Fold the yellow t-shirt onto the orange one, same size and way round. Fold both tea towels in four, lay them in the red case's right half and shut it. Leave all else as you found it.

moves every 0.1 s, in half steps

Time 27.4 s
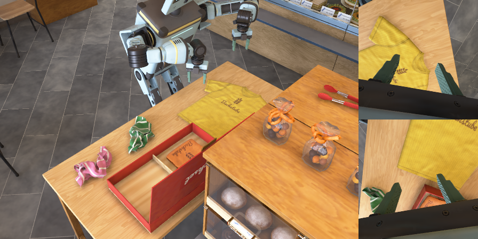C544 R516800630500600500598500479071e442741605 L585799706500600500599500515071e608761779

R489522485500522500500 L499522482500534498500
R489522485500522500497e488500499 L499522482500534500497
R487522485500520500500e486500499 L499524482500534500500
R489520487498520500497e488506497 L499522482500532500497
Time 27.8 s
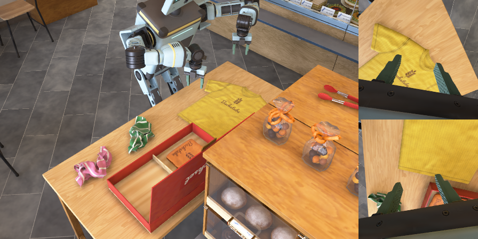C544 R513805626500600500593500464065e439742605 L585804702500600500599500489065e609762776

R487522487500522500500 L499522480500532500500
R487522485500520500497 L497524480500534500497
R487522485500520500500 L499522480498534500500
R489522485500520500497 L499522482498532500497
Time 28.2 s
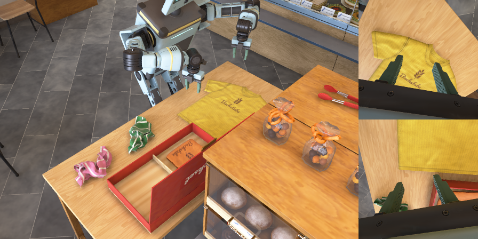C544 R510810623500600500586500449059e436745604 L585809698500600500594500465059e609765772

R489522485500520500500 L499522482500532500500
R489522485500522500497 L499524480500534500497
R487522487500522500500 L499524480500534500500e499506480
R487522487500520500497 L499524482500532500497e499504484
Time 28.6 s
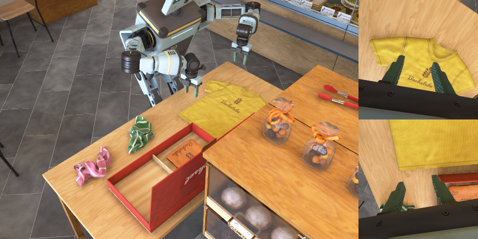C544 R508815620500600500577500436053e433747603 L584814694500600500582500442053e609767768

R489522487500520500500 L499522482500532500500
R489522487500520500500 L497522482498532500500
R492512492500512500500 L499514488498520500500
hold
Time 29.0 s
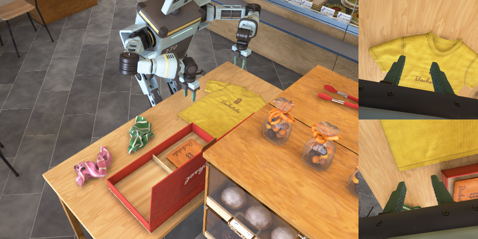C544 R506819618500600501568500427050e431749602 L584819690500600500568500427050e609769765

hold
R500500500
R500506500 L500504500
R500528500 L500526500
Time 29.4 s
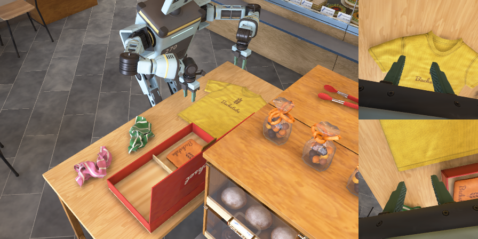C544 R506820618500600500568500427050e431749602 L584820690500600499568500427050e609769765

R500552500 L502550502
R500564500498500502500 L502564502
R500564500e512524495 L502564500
R500564500e512522497 L500564500e498524496
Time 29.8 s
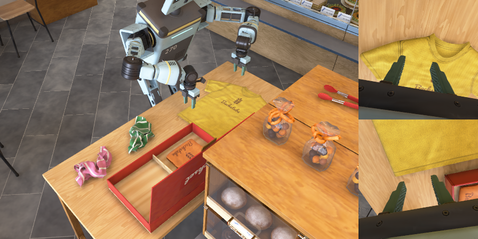C544 R506833618500600500568500427050e434755601 L584833691500600500568500427050e609775765

R498564498e512524497 L500562502e498522498
R498564498 L500562502500500500500e498522500
R500564500 L500564502
R500564500 L500564500
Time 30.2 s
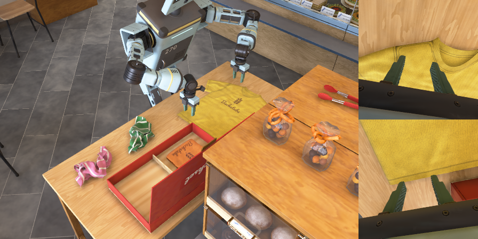C544 R506847618499600500568500427050e437760601 L585847691500600500568500427050e608780765

R500560500 L500560500
R500546500 L500546502
R500530500 L502530500
R498522500 L500522500
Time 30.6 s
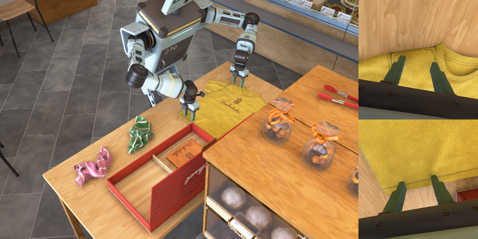C544 R505856618500600500568500427050e439766600 L585856691500600500568500427050e607785764

R498520500 L498520500
R500512500 L500512500
L502504500
hold
hold
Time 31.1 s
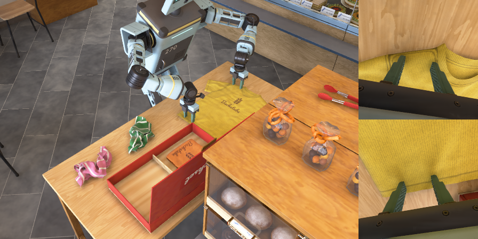C544 R505858618500600500568500427050e439768600 L585858691500600500568500427050e607786764

R500500500
R500504500 L500502500
R500506500 L500504500
R500506500 L500506500
R500506500 L500508500
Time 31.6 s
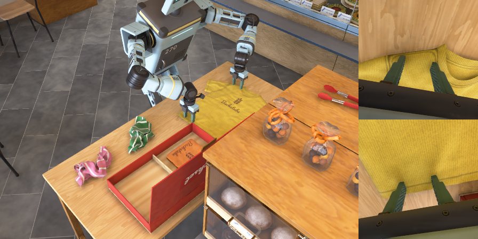C544 R505859618500600500568500427050e440768600 L585859691500600500568500427050e607786764

R500506500 L500508500
R500506500 L498506500
R500506500 L498506500
R500506500 L500508500
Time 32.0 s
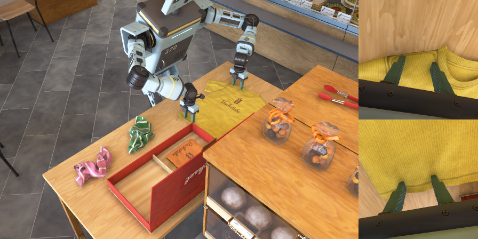C544 R505860618500600500568500427050e440768600 L585860691500600500568500427050e607787764

hold
L500506500502500500500
hold
hold
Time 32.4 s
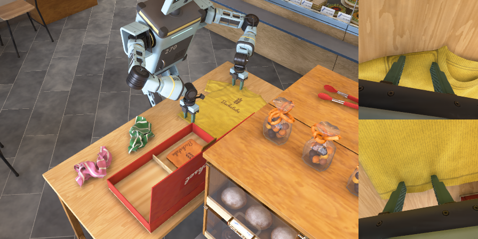C544 R505860618500600500568500427050e440769600 L585860691501600500568500427050e607787763

R500506500500500500493 L500506500500500500493
hold
hold
R498506500
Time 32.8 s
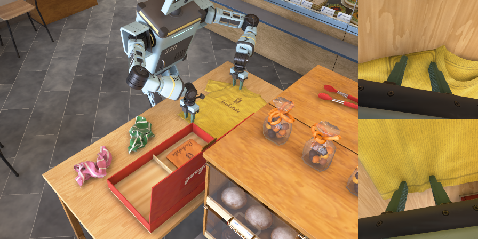C544 R506860618500600499568500427043e440769600 L585860691501600500568499427043e607787763

R498506500500500500494 L500506502502500502494
hold
hold
hold
R498504500500500500493 L500508502500500500493
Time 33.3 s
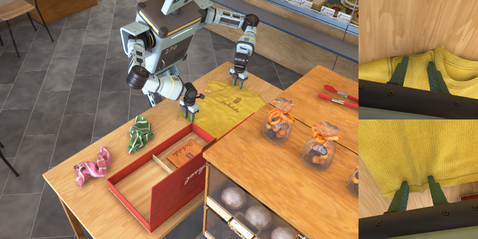C544 R506860618500600499568499427038e440769600 L585860691500600500568500427038e607787763

R498506500
L498506502
hold
R500506498500500502494 L500506502502500500494
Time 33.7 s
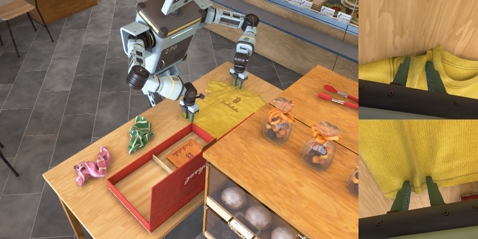C544 R505860618500600499568499427026e440769600 L585860691500600499568499427026e607787764

hold
hold
hold
R498506500500500500493 L500508502502500500493
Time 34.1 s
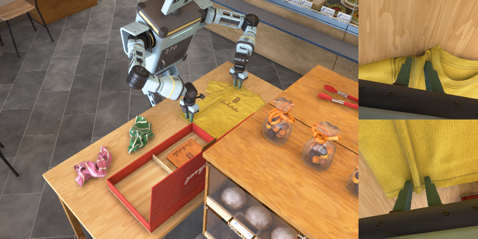C544 R506860618500600499568500427020e440769600 L585860691501600500568499427019e607787763

hold
hold
L500506502
R498506500500500500494 L500506502500500502494
hold
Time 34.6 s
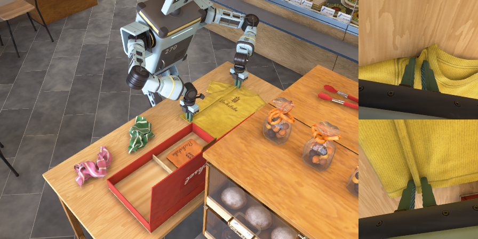C544 R506860618500600499568499427013e440769600 L585860691500600500568499427013e607787764

L498506502502500500500
hold
R498508500502500502495 L500508502502500500495
hold
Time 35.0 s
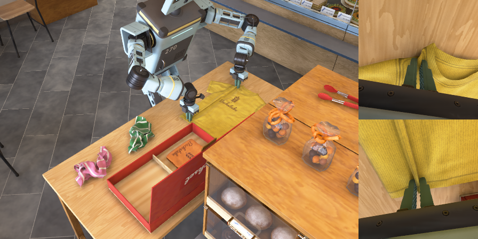C544 R506860618500600500568500427008e440769600 L585860691501600500568500427007e607787763

R498506500 L500506502
hold
hold
R498508500
hold
R498506500
L500508502
hold
R498508500
L500506502
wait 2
R498506500
L500508502
R498506500500500500500
R498508500 L500506502
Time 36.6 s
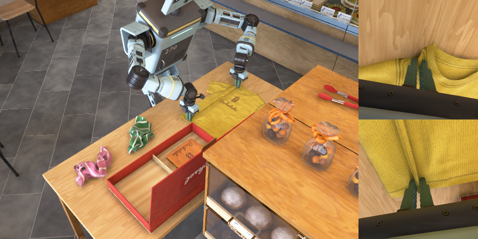C544 R506860618500600500568500427008e440769600 L585860691500600500568500427007e607787763

hold
hold
R498506500
L500508502
hold
hold
R498508500 L500506502
hold
hold
R498506500
L500508502
hold
L500506502
R498508500
hold
hold
R498506500 L500508502
hold
hold
R498508500 L500506502
hold
hold
R498506500
L500508502
hold
hold
R498508500 L500506502
hold
hold
R498506500
L500508502
hold
R498508500
L500506502
hold
R498506500
hold
L500508502
hold
R498508500 L500506502
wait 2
R498504500 L500504502
R498502500 L500500502
R500500500 L500498502500500500495
R500496500500500502495 L500496502
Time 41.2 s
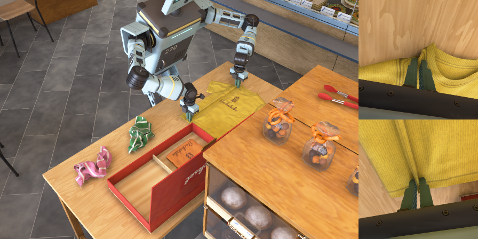C544 R506860618500600500568500427008e440769600 L585860691500600500568500427004e607787764

R500494500 L500494500
R500492500 L500492500500500502500
R498486500 L500484500
R498478500 L500476500
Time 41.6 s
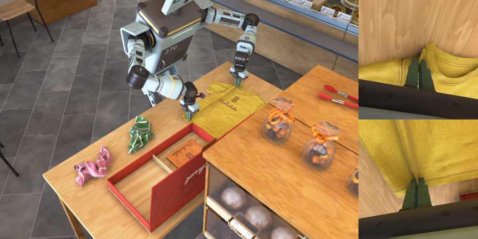C544 R505858618499600500568500427004e439768600 L585858691499600500568500427004e607786764

R500472500 L502472500
R500472500 L502472500
R500472500 L500472502
R500470498 L500470502
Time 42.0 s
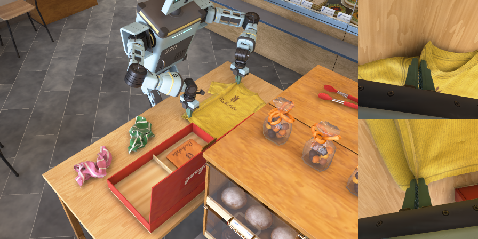C544 R505852618499600500568500427004e437765600 L585851691499600500568500427004e608784765

R500460498 L500460500
R500450500 L500450500
R500444500e492466504 L500446500
R500444502 L502444500502500500500
